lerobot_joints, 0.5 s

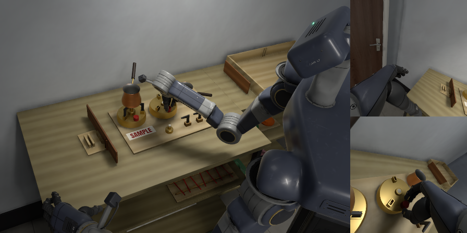R joints 14 35 -12 75 -31 -106 79, 520 -367 70, 0 0 -100, -5 -100 0, 23, tips 15 28 124, 24 65 125, 7 66 125, -10 42 56, -22 42 51. L joints 43 32 -2 100 61 -89 10, 521 311 268, 31 -72 -62, -95 -24 -20, 96, tips 15 12 123, 21 -106 124, 4 -106 125, -13 -107 122, -28 -104 102. Torso joints 578. Base. Camera 160 736 1052, 21 -72 -67, -93 -35 8
{"right_j1.pos": 13.6, "right_j2.pos": 34.8, "right_j3.pos": -12.1, "right_j4.pos": 75.3, "right_j5.pos": -31.5, "right_j6.pos": -106.0, "right_j7.pos": 79.3, "right_grip.pos": 24, "right_thumb_x.pos": 14.5, "right_thumb_y.pos": 28.0, "right_thumb_z.pos": 123.7, "right_index_x.pos": 24.2, "right_index_y.pos": 65.4, "right_index_z.pos": 125.0, "right_middle_x.pos": 6.6, "right_middle_y.pos": 65.9, "right_middle_z.pos": 124.9, "right_ring_x.pos": -10.4, "right_ring_y.pos": 42.2, "right_ring_z.pos": 56.0, "right_little_x.pos": -22.0, "right_little_y.pos": 41.8, "right_little_z.pos": 51.2, "left_j1.pos": 42.5, "left_j2.pos": 31.5, "left_j3.pos": -1.7, "left_j4.pos": 99.6, "left_j5.pos": 60.6, "left_j6.pos": -89.0, "left_j7.pos": 10.3, "left_grip.pos": 100, "left_thumb_x.pos": 15.0, "left_thumb_y.pos": 12.0, "left_thumb_z.pos": 123.1, "left_index_x.pos": 21.1, "left_index_y.pos": -105.6, "left_index_z.pos": 124.2, "left_middle_x.pos": 4.0, "left_middle_y.pos": -106.2, "left_middle_z.pos": 125.3, "left_ring_x.pos": -12.6, "left_ring_y.pos": -106.9, "left_ring_z.pos": 121.5, "left_little_x.pos": -28.1, "left_little_y.pos": -104.4, "left_little_z.pos": 102.2, "t1.pos": 577.5, "forward.pos": 0.0, "left.pos": 0.0, "turn_left.pos": 0.0}

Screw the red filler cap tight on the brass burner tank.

{"right_j1.pos": 31.8, "right_j2.pos": 22.1, "right_j3.pos": -16.4, "right_j4.pos": 94.6, "right_j5.pos": -3.5, "right_j6.pos": -80.2, "right_j7.pos": 15.5, "right_grip.pos": 27, "right_thumb_x.pos": 14.5, "right_thumb_y.pos": 26.8, "right_thumb_z.pos": 123.7, "right_index_x.pos": 24.2, "right_index_y.pos": 67.3, "right_index_z.pos": 125.0, "right_middle_x.pos": 6.6, "right_middle_y.pos": 67.3, "right_middle_z.pos": 124.8, "right_ring_x.pos": -10.3, "right_ring_y.pos": 40.4, "right_ring_z.pos": 62.1, "right_little_x.pos": -21.6, "right_little_y.pos": 39.9, "right_little_z.pos": 57.2, "left_j1.pos": 42.5, "left_j2.pos": 31.6, "left_j3.pos": -1.8, "left_j4.pos": 99.5, "left_j5.pos": 60.5, "left_j6.pos": -88.9, "left_j7.pos": 10.3, "left_grip.pos": 100, "left_thumb_x.pos": 15.0, "left_thumb_y.pos": 11.9, "left_thumb_z.pos": 123.1, "left_index_x.pos": 21.1, "left_index_y.pos": -105.6, "left_index_z.pos": 124.2, "left_middle_x.pos": 4.0, "left_middle_y.pos": -106.2, "left_middle_z.pos": 125.3, "left_ring_x.pos": -12.6, "left_ring_y.pos": -106.9, "left_ring_z.pos": 121.5, "left_little_x.pos": -28.2, "left_little_y.pos": -104.4, "left_little_z.pos": 102.2, "t1.pos": 577.4, "forward.pos": 0.1, "left.pos": 0.0, "turn_left.pos": 0.0}
